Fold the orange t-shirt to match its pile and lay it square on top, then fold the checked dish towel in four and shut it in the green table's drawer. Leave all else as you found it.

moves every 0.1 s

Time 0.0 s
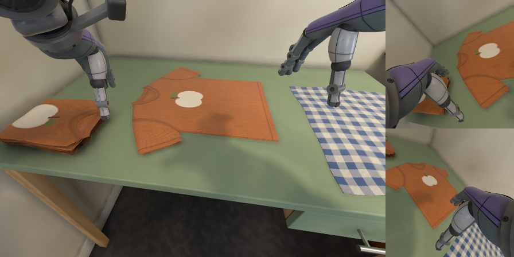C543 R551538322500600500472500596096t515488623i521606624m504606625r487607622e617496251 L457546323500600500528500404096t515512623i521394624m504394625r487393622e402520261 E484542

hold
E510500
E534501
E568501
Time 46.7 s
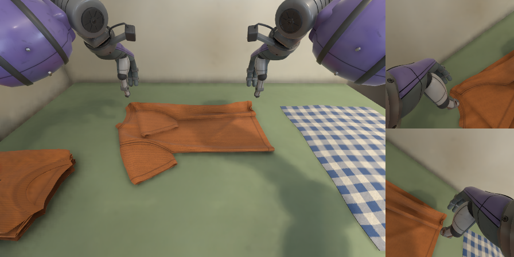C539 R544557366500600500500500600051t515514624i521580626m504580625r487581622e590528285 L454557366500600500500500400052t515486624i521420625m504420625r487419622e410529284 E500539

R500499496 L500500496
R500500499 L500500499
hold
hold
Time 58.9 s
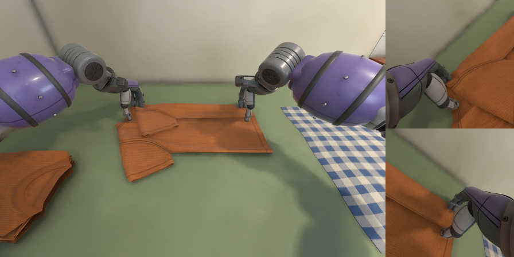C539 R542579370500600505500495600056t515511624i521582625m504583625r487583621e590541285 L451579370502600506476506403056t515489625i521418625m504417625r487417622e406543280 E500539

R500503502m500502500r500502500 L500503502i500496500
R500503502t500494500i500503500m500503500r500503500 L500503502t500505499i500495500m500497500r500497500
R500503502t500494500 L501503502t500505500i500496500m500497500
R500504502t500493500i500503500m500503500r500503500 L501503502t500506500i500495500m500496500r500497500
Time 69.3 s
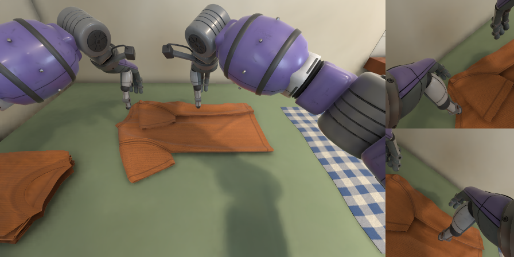C539 R504564368500600501500499600074t515504626i521592626m504594625r487594622e562534296 L454565367500600500492500400077t515499625i521407625m504406625r488406621e409536283 E500539

R527489479t500495499i500501499m500498500r500498500 L507489471500495500500t500499500i500501500r500504500
R529491477t500500499i500497499m500495500r500495500 L508491469499495500500t500491500i500506500m500504500r500506500e487494491
R528494477t500501499i500496500m500495500r500495500 L508494468499496500500t500498500i500502500m500502500r500502500
R528495478i500494500m500495500r500495500 L508495468499497500500t500496500i500505500m500505500r500505500
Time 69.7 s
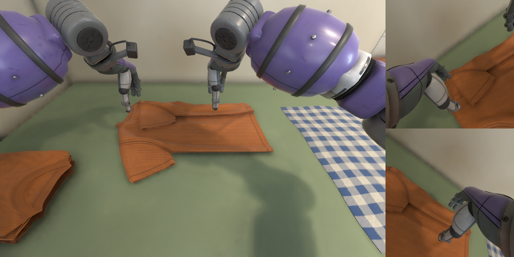C539 R516561359500600501500499600071t515503624i521589625m504589625r487589622e576533292 L457561355500600500499500400068t515493625i521411625m504408625r488412621e404535280 E500539

R525497478t500505500i500495500m500495500r500496500 L508497469t500498500i500505500m500505500
R524499479t500505500i500495500m500495500r500495500 L508499470t500496500m500505500r500505500
R522501480t500505500i500496500m500496500 L508500471t500496500i500505500m500505500r500504500
R521502479t500505500i500495500m500495500r500495500e524500486 L507501471t500496500i500505500m500505500r500505500
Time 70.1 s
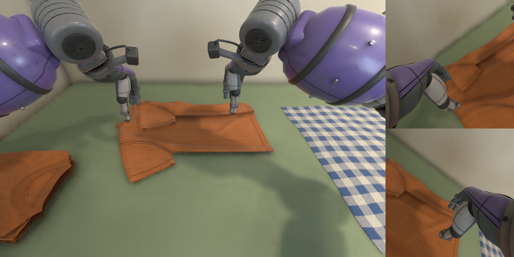C539 R526560350500600501500499600059t515509624i521583625m504583625r487583622e587535287 L460560342500600500501500400060t515490625i521417625m504414625r488417621e400535277 E500539

R521503478t500505500e525500484 L508503470t500496500i500504500m500505500
R521503478t500505500i500495500m500495500r500496500 L508504469t500496500i500505500m500505500r500504500
R521505478t500504500r500497500 L508505468t500496500m500505500
R521506477t500504500i500496500m500496500r500496500 L508506466m500501500r500504500e494499494
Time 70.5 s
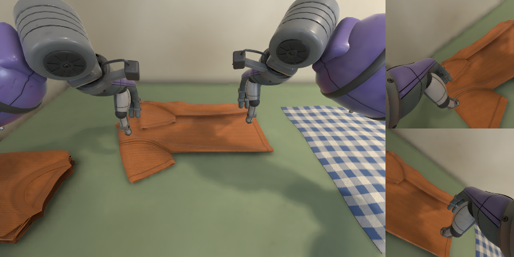C539 R535561341500600501500499600048t515514624i521577625m504577625r487578622e598536280 L464562329500600500500500400048t515485625i521423625m504421625r488422621e398536274 E500539

R519506479t500504500 L508507469t500486498i500508499m500504499
R517507480t500506500i500497500r500498500 L508507471t500497500i500503500m500504500r500503500
R514507484t500501500i500499500m500499500 L506507477t500495499i500504500
R510506489t500504500i500498500m500498500r500499500 L504505483t500503500i500498500
